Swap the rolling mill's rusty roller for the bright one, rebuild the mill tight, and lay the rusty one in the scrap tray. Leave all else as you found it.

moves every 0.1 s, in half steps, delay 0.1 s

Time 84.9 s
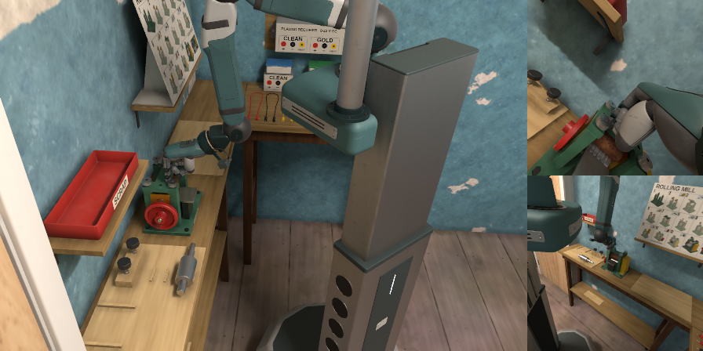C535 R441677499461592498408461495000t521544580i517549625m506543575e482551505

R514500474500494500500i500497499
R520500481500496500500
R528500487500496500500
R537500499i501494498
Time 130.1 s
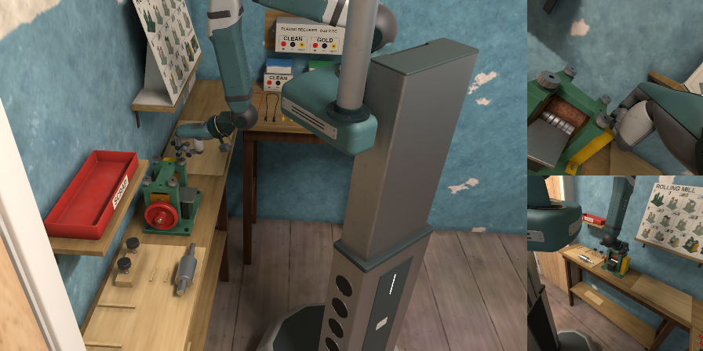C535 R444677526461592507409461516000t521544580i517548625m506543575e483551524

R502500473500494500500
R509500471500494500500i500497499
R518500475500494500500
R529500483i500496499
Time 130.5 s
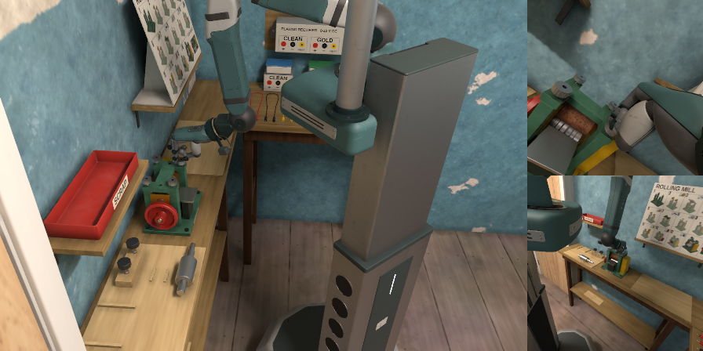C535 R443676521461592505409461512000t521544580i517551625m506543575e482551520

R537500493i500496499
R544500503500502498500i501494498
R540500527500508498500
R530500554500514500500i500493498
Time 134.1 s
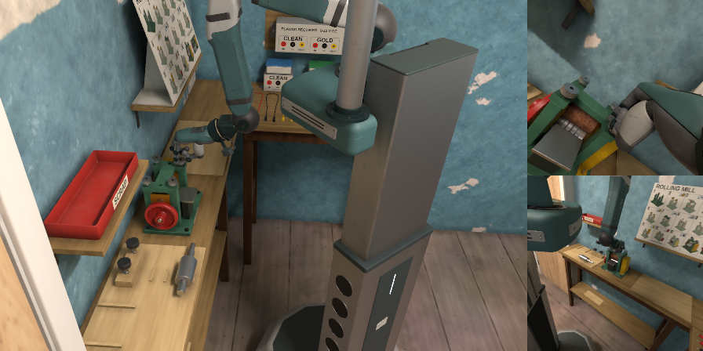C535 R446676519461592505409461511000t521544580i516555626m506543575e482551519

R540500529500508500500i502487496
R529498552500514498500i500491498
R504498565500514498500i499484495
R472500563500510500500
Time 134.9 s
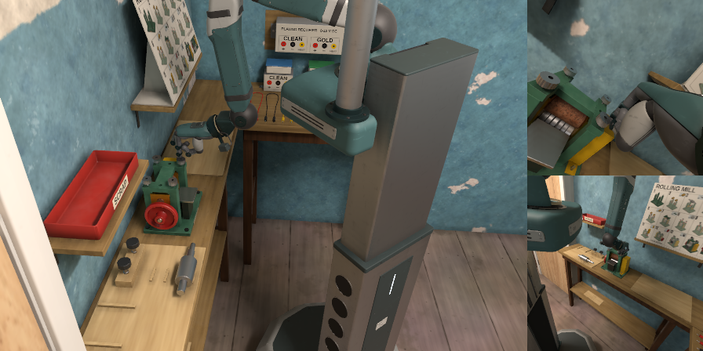C535 R443676526462592507409461516000t521544580i517548625m506543575e483551524

R504500476500494500500
R508500473500494500500i500497499
R517500475i500495498
R527500483500496500500
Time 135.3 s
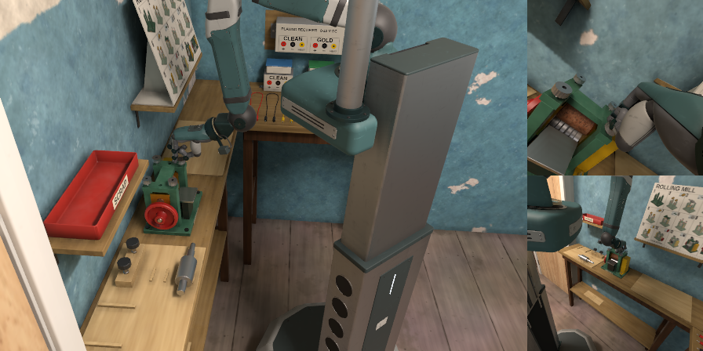C535 R444676521461592505409461512000t521544580i517552626m506543575e482551520

R537500493500498500500i501494498
R545500505500502498500
R540500529500508498500i500495498
R525500550500512500500i500499500
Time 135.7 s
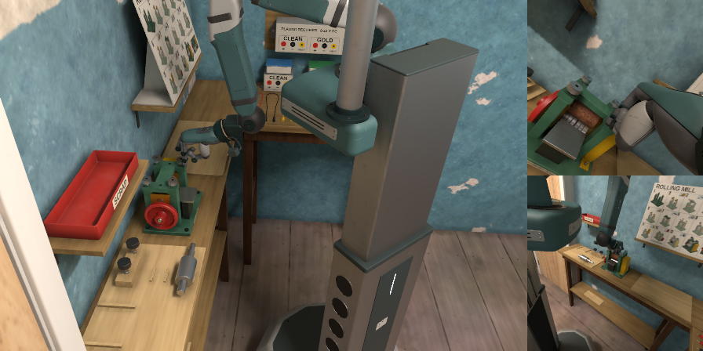C535 R451676520462592505409461512000t521544580i518545624m506543575e482551519

R491500546500512500500
R462500530
R456500507500500500500i500502501
R467498490500496500500
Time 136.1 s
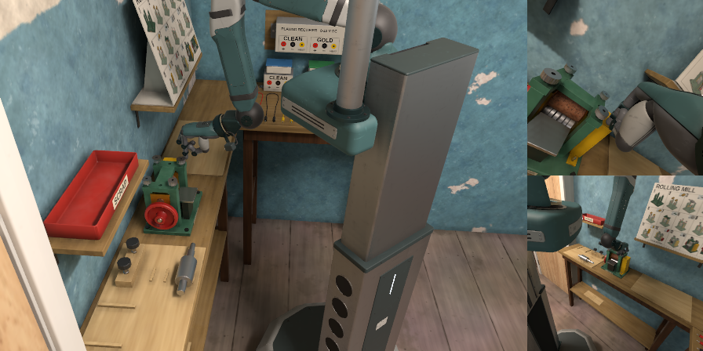C535 R447676528462592507410461518000t521544580i518545623m506543575e483551525

R483498480500494500500i500502501
R493500473500492500500i499502501
R501500471500494500500
R508500473500494500500
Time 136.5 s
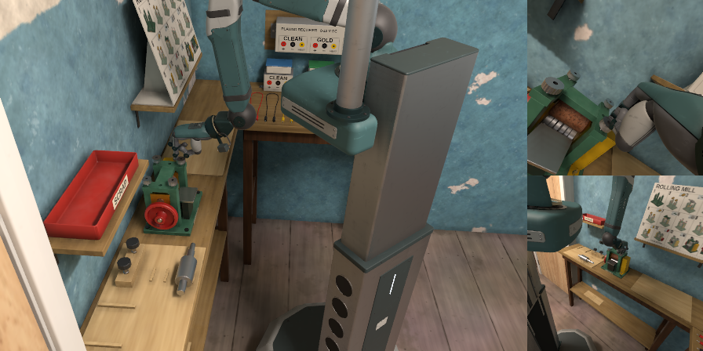C535 R443676524461592506409461514000t521544580i517551626m506543575e483550522

R517500477500494500500i500497499
R526500481i501494498
R534500489
R542502502500502500500i501492497
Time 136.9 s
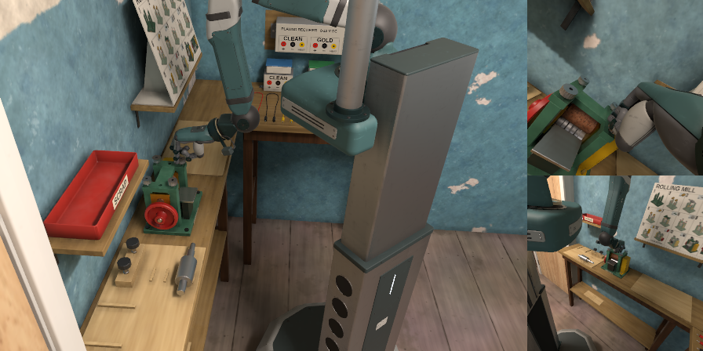C535 R446676519461592504409461511000t521544580i516554626m506543575e482551519

R538502528500508500500i501492498
R525500550500512500500
R491500546500510500500i500501501
R462500530500506500500
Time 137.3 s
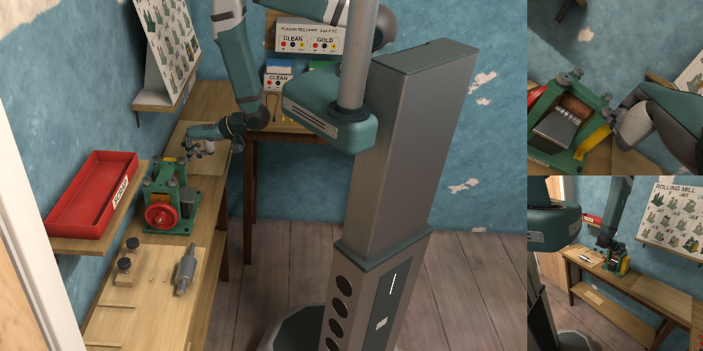C535 R452676526461592507409461516000t521544580i518546624m506543575e483552523

R459500508500500500500
R468498489500496500500
R483498480500494500500
R493500473500494500500
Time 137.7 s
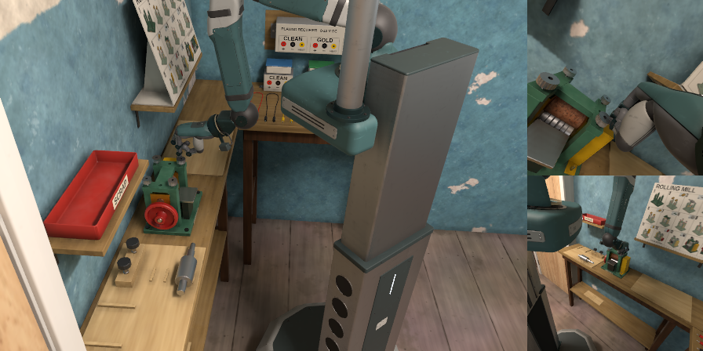C535 R444676526461592507410461516000t521544580i517548625m506543575e483551524

R502502473500494500500
R508502473500494498500
R517500477500494498500i500496499
R527500483
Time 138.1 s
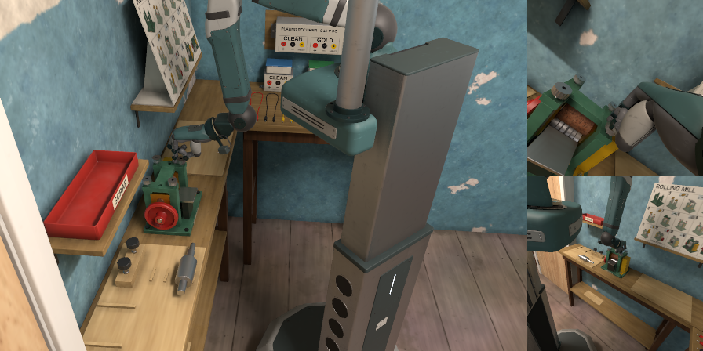C535 R444676521461592505409461512000t521544580i517551626m506543575e483551520

R535500493i500495498
R540502504500502500500
R536500530500508500500i500495498
R522500548500512500500i500499500
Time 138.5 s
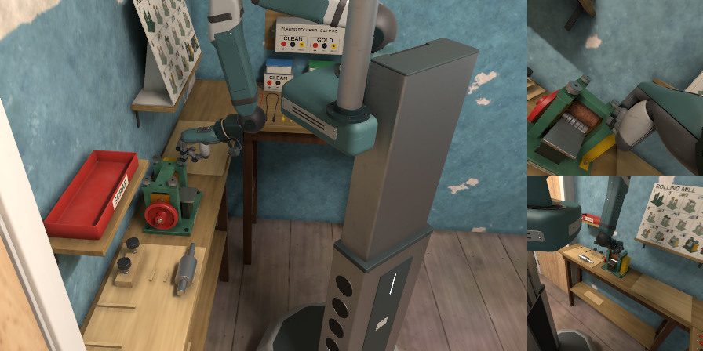C535 R451676520461592505409461512000t521544580i518546624m506543575e482551519

R490500544500510500500
R463500532500506500500i500502501
R456500515
R464500503500498500500
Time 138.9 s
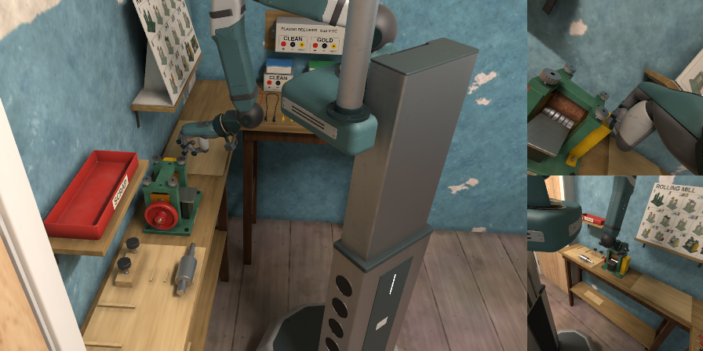C535 R447676528462592507410461518000t521544580i518547624m506543575e483551525

R479498497
hold
hold
hold
R502484500500500498500
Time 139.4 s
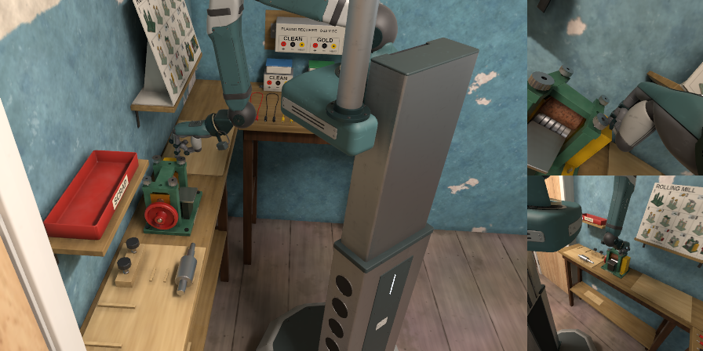C535 R443676528462592507410461517000t521544580i518547624m506543575e483550524

R501470498499500496500
R502470491499498488500
R503478487497496480500
R503486487496496474500
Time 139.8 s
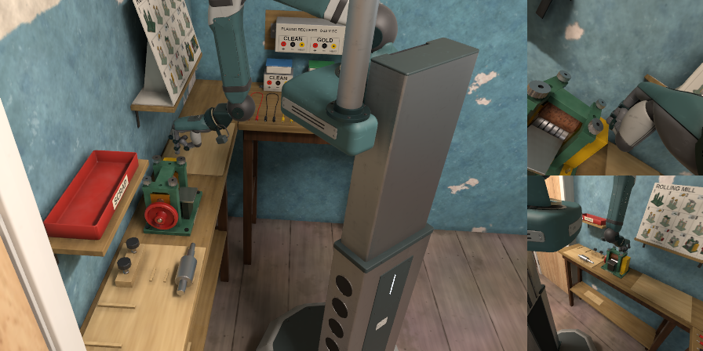C535 R444671527466594506408465517000t521544580i518547624m506543575e486544523

R501492489495498472500
R500494492496498474500
R500496494497498478500
R501498496
